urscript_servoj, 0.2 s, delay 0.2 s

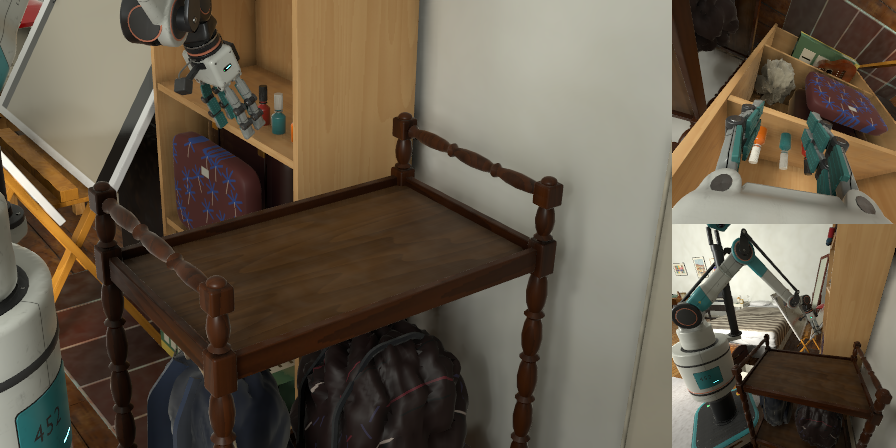R joints -84 48 134 -13 68 32, 164 774 810, 24 35 -90, -82 57 1, 65. Torso joints 24. Camera 638 -890 1420, -15 89 -43, 98 18 1
servoj([-1.4654, 0.8430, 2.3446, -0.2211, 1.1810, 0.5524])
rq_move(117)
set_torso([0.024])

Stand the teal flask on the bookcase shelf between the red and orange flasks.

servoj([-1.4640, 0.7860, 2.3794, -0.2203, 1.1942, 0.5462])
rq_move(3)
